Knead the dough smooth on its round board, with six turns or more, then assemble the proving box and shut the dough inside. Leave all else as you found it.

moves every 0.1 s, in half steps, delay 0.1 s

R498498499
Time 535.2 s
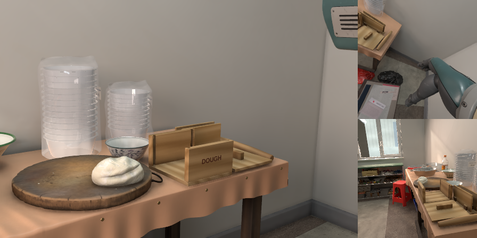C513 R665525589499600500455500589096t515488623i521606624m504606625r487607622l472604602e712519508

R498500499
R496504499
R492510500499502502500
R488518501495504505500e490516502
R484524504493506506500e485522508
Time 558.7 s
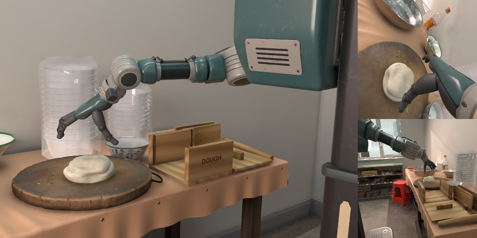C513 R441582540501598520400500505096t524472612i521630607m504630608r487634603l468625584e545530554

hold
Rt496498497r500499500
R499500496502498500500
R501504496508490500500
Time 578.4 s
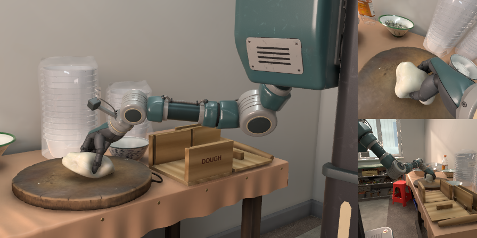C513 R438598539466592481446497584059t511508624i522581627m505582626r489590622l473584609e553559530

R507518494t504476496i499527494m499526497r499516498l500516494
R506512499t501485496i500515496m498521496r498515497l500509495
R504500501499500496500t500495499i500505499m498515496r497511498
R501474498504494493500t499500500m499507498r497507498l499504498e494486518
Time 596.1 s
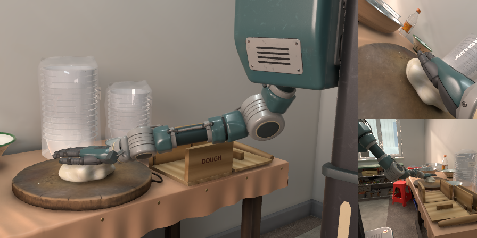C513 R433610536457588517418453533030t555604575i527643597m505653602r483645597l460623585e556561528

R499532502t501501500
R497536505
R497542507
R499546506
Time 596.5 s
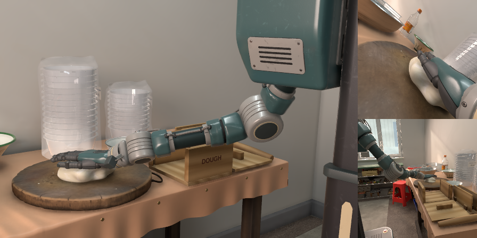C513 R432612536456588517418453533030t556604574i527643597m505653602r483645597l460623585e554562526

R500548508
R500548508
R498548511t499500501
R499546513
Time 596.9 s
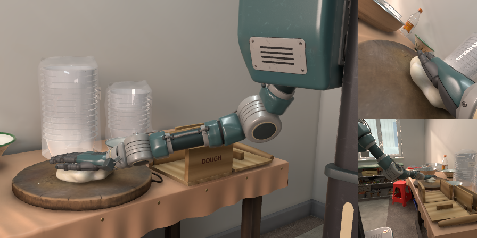C513 R431613536456588517418453532029t556604573i527643596m505653602r483645597l460623585e552562525

R499546513t499500502m499500500r500499501
R499546513
R499546513t498500502
R497546513t499499502r499500500
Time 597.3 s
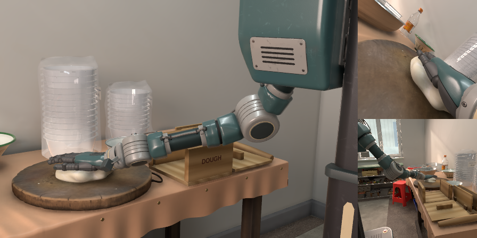C513 R429613536456588518418453532030t558604573i527643596m504653602r483644598l460623585e551561525

R497546513t497500502l499500500
R499544513t497500502
R501544512t497500502m501500500
Rt497500502r501500500
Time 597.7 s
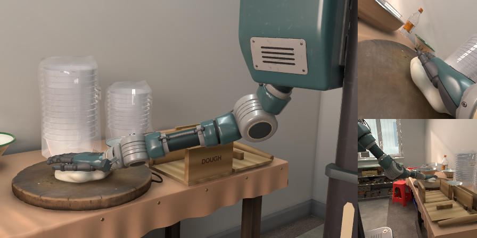C513 R428613537456588518418453532030t557604574i527643596m504653602r482645598l459623585e549561524

Rt497500502l501500500
hold
R497500505499502496500
R500494508501500494500t497500501m500500501
R497474515500498492500
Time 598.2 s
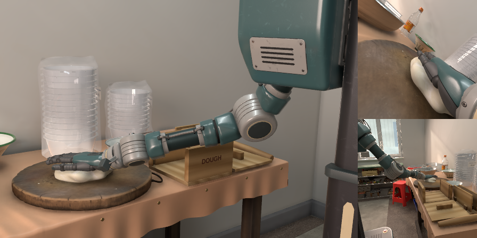C513 R428612537458589518417454532030t555603576i527643596m505653602r482645597l460623585e550560526

R503436512500494484500t498501500
R505416505501490477500t500501500
R512422497502486473500t502500499m500500499e487430573
R516436496503484470500m500501499
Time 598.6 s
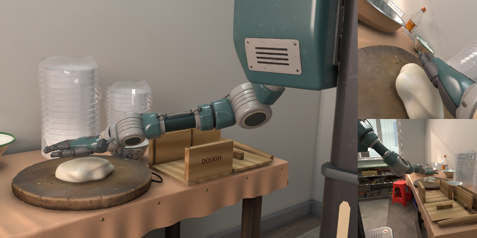C513 R429602539467593517411463528030t553604576i527643596m505653602r482645597l460623585e549553536

R516444500505484468500m500500499
R516448500503482469500
R515448501503482470500
R514454499504484472500
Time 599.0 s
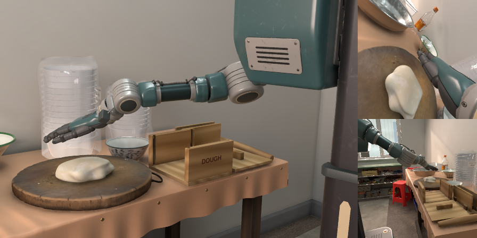C513 R434589539489598518402486513030t555604575i527643596m505653602r482645597l460623585e544536549

R512462497503488477500
R507474496501492485500
R503488497501496494500
hold
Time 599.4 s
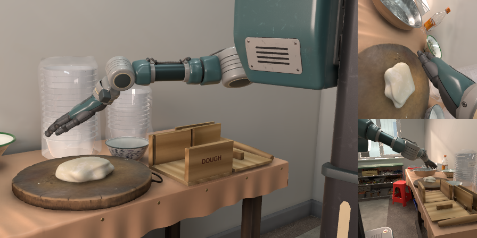C513 R437582540501598520400500505030t555604575i527643596m505653602r482645597l460623585e541530551

hold
hold
Rt505498500i500500501
Rt524479509i498496504m500497503r500499501
Rt530446525i496491508m500490506r502496503l502500500
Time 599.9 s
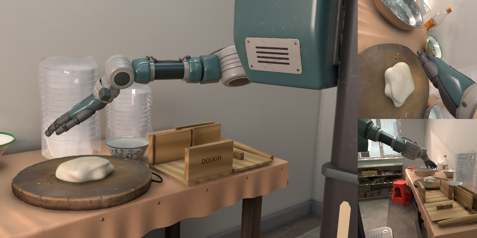C513 R437582540501598520400500505033t562600576i526643598m505653602r482645598l460623585e541530551

Rt510414538i495491507m499484506r503492505l505501499
Rt466397533i496491506m499485503r504492504l508501499
Rt435408510m500487500r503491503l507501500
Rt442442495i499496502r502494502
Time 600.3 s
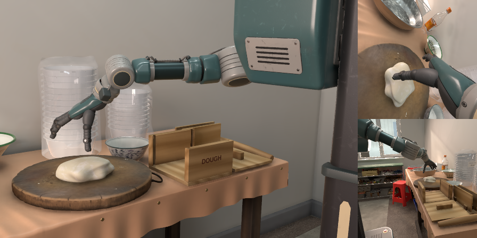C513 R437582540501598520400500505096t550493618i521631606m504634608r486635603l468624584e541530551

Rt467471488l502501500
Rt488490493l501501499
Rt496496496l501501499
hold
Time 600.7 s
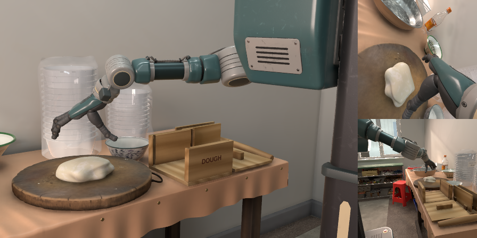C513 R437582540501598520400500505096t516464607i521630607m504630608r487631604l469625584e541530551

R501502498504496499500
R501504496509490502500
R503508493513484503500e505496505
R504512491517478504500
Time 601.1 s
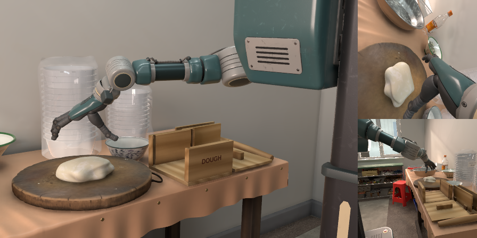C513 R437583539499597526400499498096t515464607i521630607m504630608r487631604l469625583e542530552

R504512493521474503500
R504514491521472503500
R504514491522472505500
R506516492522474505500
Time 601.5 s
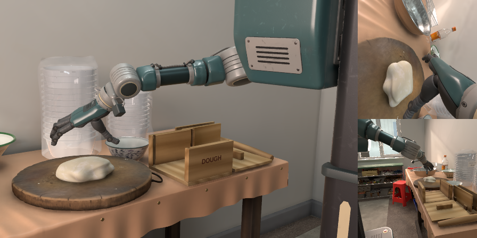C513 R437586539489591539403498477096t515464607i521630607m504630608r487631604l469625583e544530553

R504518493522474505500
R504524493521472503500
R504538493517476502500
R503558495511486504500
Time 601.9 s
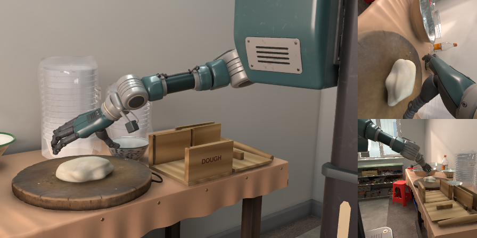C513 R438590538478585549408499460096t515464607i521630607m504630608r487631604l469625583e546531554

R503566495507494503500t500505505i500495505m500495505r500494505l502495506
R501556498t500511509i500489510m500489510r500488510l503490510
R501534498500498500500t500512509i500488510m500489510r500488510l502489511
R501516498t500511507i500486510m500487509r500488509l501490509
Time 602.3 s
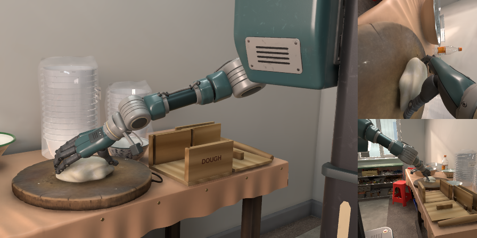C513 R438602538474582551410499456096t514468611i520625612m504625614r487623611l471618591e547537550

Rt502504504i501483510m500485509r500487508l500491507
Rt502497496i501482509m501484508r500487507l500490508
Ri501481508m501484506r500486504l500489507
Rt501507503i502490504m501495500r501494502l500496503
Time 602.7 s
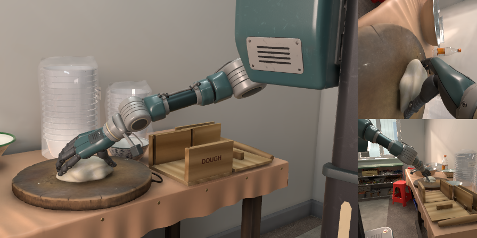C513 R437601537472582550411498455096t514465608i519613621m503613623r487609621l472605602e547538550

R508514506t501522512i501485505m501493500
Rt502534515i501478505m501490500
Rt503538512i501473507m501486503r500497501l501500500
Rt504537508i501473507m501486503r500495501l501498501
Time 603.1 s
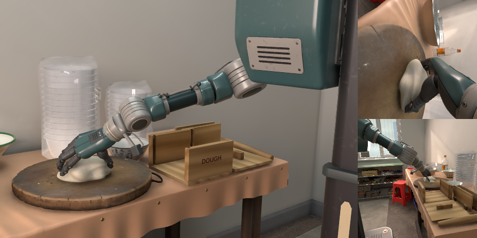C513 R437601537472582550411498455096t513482619i519606623m503609622r487608621l472604602e547538550

R505516505501504496500t504534506i501476506m501488503r500494501
R506516507497508497500t503535504i501473504m501484503r501491501l500495503e498500500
R506516507493512497500t503536502i501472502m500483502r501490500l500494503
R504514509489518498500t504535501r500491500l500494503
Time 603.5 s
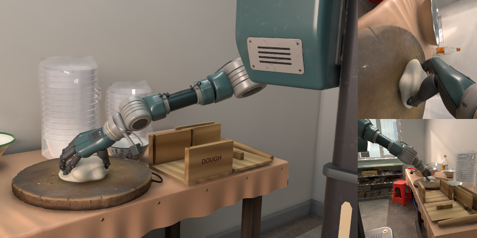C513 R437601537474583549409496458091t511494623i519597626m504601625r487601621l472599605e547537550

R506514509485524499500t504535501i501476500m500487500r500492500l500496502
R506512507484526500500t505534501i501478500m500488500r500493501l500497501
R506510507482524502500t506541502i501471497m500481499r500489501l500494502
R504510507482524502500t507540501r500492501l500491502
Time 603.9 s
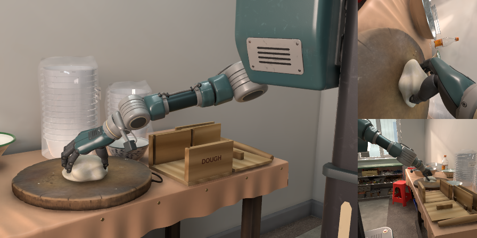C513 R437600537479588542404490473077t507501624i520590626m504595625r487597621l472593608e548541548

R503510505482526502500
R505508503482526504500t509536499i500478497r500494501
R505506505482526504500t510535498i500478497m500487499l500498500
R505502505479528505500m500487499
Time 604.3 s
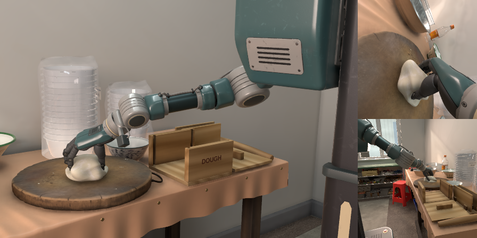C513 R438600538482592535402485489065t504507626i521584626m504590625r487594622l472586609e549543547

R505498503477530506500t511534497i499479497m500487499l500498500
R504496501477532507500t511533496m500487498
R504494499475532508500i499480496m499487498r500495500l500498500
R504490499475532508500t511530495i499479496m499487498l500498500
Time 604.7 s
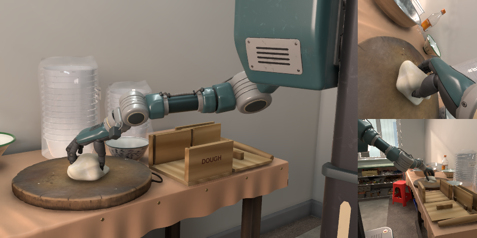C513 R438599538484596523403481512057t505513626i521581626m505588625r487594622l472584609e551547544

R504488499475532508500t510529494m499487498l500497500
R503488497475532508500t509529494i500479496m500487498r500495500
R503488497475532508500t508529493i500479496m500486498r500495500l500496500e502510489
R503492497477532507500t508535488i500470493m500477497r500495500l500493500
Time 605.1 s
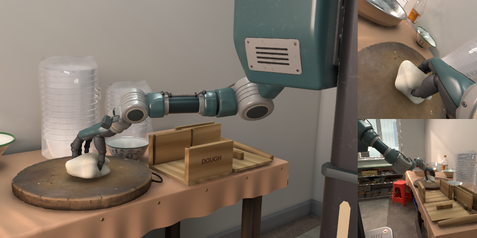C513 R439597538483598509409481537050t509516625i521578625m505584625r488592622l472582609e552550541

R502494500477532507500t508530491i499473494l500490500
R504498499475530506500t506523494i499480496m499484498r500494500l501493500
R504500499475530506500t505510498i500495499m499494499r500491500l501499500
R506504499475532508500t505501500i500504500m499500500r500489500l501503500
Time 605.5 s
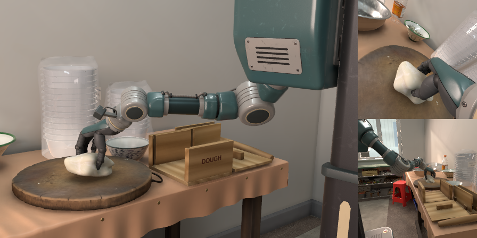C513 R439596539478597495422486561045t510515624i520573626m504577626r488588622l472576609e553554537

R506506499477532506500i501504500r500488500
R506514499475532506500t506507500m500496499r500487500l500502500
R506522499475530506500t505515499i500492499m500495499r500498500l499497500
R507526496479526505500t505530495i499483497m500491498r500497499l499495500
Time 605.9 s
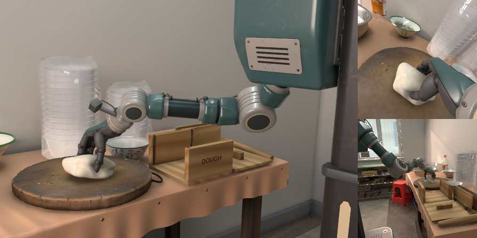C513 R439597539471595485436492577057t512509624i522580626m504581626r488584622l473579609e553557533

R507530494482522502500t505538492i499479496m500489498r500495499l499496501
R507526494485516499500t504524497i499491499m499497500r499499501l499503500
Rt503493502i499514501m499514501r499510501l499516498
R507520494t503472499i499531498m499527499r499518499l499522495
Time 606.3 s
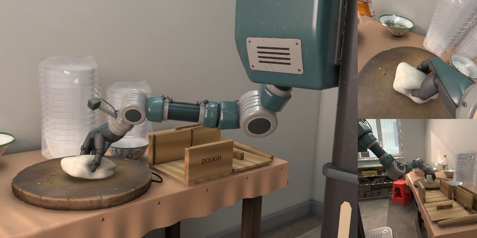C513 R438598539466592481446497584053t512515624i522580626m505585625r488591622l473584608e553559530

R507518494t504469497i499530496m499525498r499520498l500520494
Rt503471494i499525494m498522497r499516497l500516492
R506506499497500497500t501487496i500508497m497517497r499511498l500509495
R502484500501496494500t500498499i500499500m497512498l499504497
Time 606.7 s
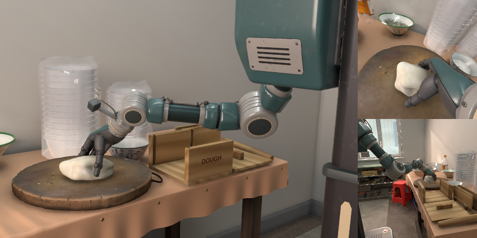C513 R439599538467592480446499584096t516482621i521612621m505612623r488613619l473607600e553560529

R500458500508490492500r499500500e490480525
R497442497514484490500m499499501r500496501e485472532
R499440494520478487500m501494501r500495501
R497446495522476487500m501493502
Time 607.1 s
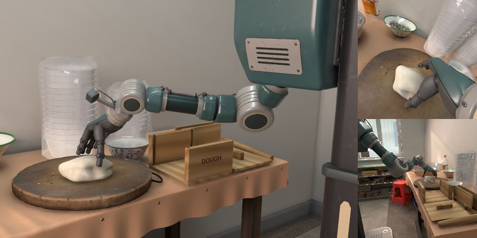C513 R439589538476596487437495577096t515484621i520605625m503615623r487612619l472608600e551555535

R497456495522478487500m501494501r500498501
R497466495518480488500
R497474497514484490500
R499486496509490494500
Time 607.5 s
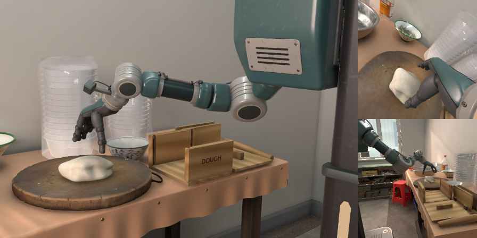C513 R439582538485599497427491567096t515485621i520604625m504610624r487610620l472608600e548551538

hold
hold
hold
Rt514509503i501506497m500502500
Rt545537499i502518491m500509498r500506498l499501500
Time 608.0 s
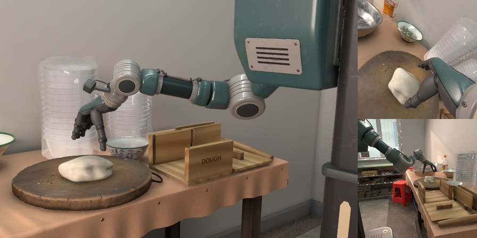C513 R439581538486599499424490565096t518486622i521605624m504610624r487610620l472608600e547549539

Rt560568483i505532480m500526493r498515494l496505497
Rt543590462i505532478m500536484r497523488l493507494
Rt503587453i504525479m501529484r496528480l490513487
Rt482558466r497520484l492512487
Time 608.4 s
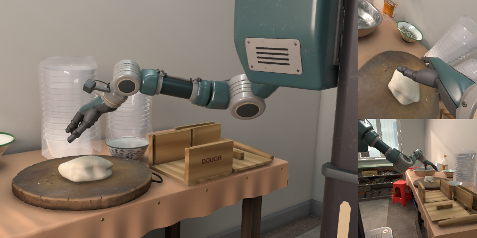C513 R439581538486599499424490565050t580575590i525636605m504645610r484633609l466614595e547549539

Rm500508492l495508491
Rt488508498m500505495r499504496
R500500498t493503500i501503496m500504496l499502497
R499514496505496505500
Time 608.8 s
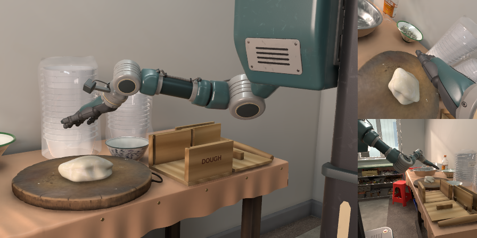C513 R439581538486599499424490565029t559602575i526640601m504652603r483645598l461620589e547549539

R496532493508492508500
R496548491513488511500
R492556492518484516500
R492560492519482518500
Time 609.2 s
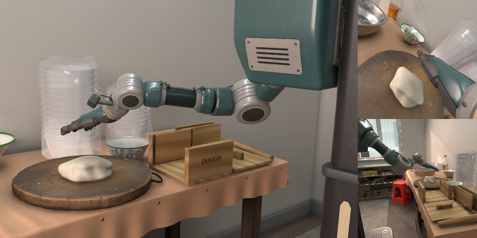C513 R437590537477597506421478557028t555604575i526640601m504653602r482645597l461620589e551554537

R492562492519482518500
R490562494519482518500
R490560492518482516500
R490552494516484515500
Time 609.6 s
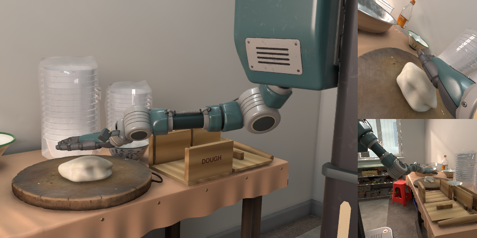C513 R434603537463592515418460541028t555604575i526640601m505653602r482645598l461620589e555559532

R493544496511488512500
R495536497506492507500
R496528499
R499530502
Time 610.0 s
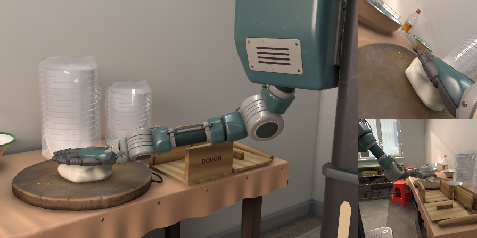C513 R433610536456588517418453533028t555604574i526640601m505653602r482645598l461620589e556561528

R499532504
R499538504l499503496
R499544504i500504495l499503495
R499548506l499504495
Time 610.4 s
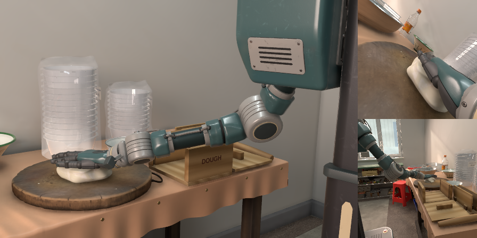C513 R431612536455588517419452533029t556604574i527641600m505653602r482645597l460621587e553562526

R499550506i500504494l499504494
R500550508i501504494l499503494
R498548511i501503495l500503494
R499546513i501503494r500499500l500503494
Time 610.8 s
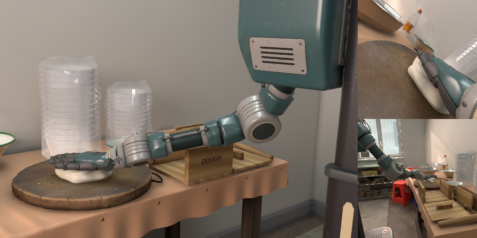C513 R430613536455588517419452533030t556604574i526644597m505653602r482645597l459624584e552562525

R498546511i501503494l500503494
R498546511i501504492l500503494
R496546511i501504492m500500501l500503494
R497546513i501504491l500502494
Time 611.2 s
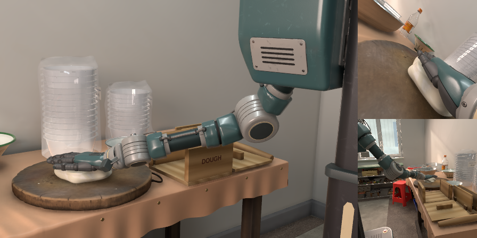C513 R429613537455588518419452533031t556604574i527646594m504654601r482644597l459627580e550561524

R497546513t499500501i501504492l499502494
Ri500502494
Ri499498503r500501500l500499501
Rt498500502i499496508l501496505
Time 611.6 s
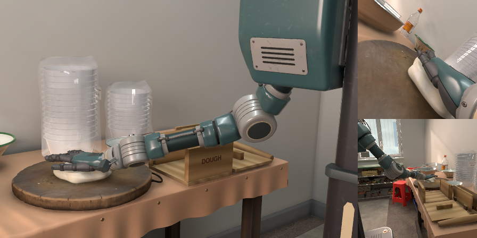C513 R428613537455588518419452533033t557604574i528650586m504654602r482644597l459628575e549561523

Rt499499502i499496508m500499500l501497505
R496504501500500498500i500497505r500499501l501495506
R499498506501502494500i500496504m500499499l500499503
R499494515500500492500m500499499l500499503
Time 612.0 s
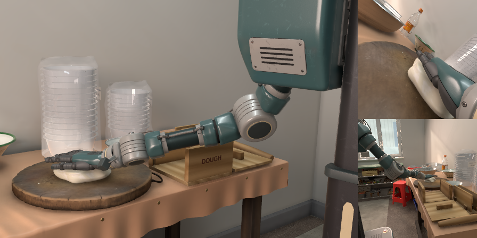C513 R428612536456588518418453532031t557603575i527645595m504651605r482645597l460624582e549561524

R501460512501496485500t497501500m500500498l500502500
R502424510501492479500m500503494l500499502
R506416501502488475500t499501499i500501500m500504494l500498502
R514430497503486470500m500503496e483430568
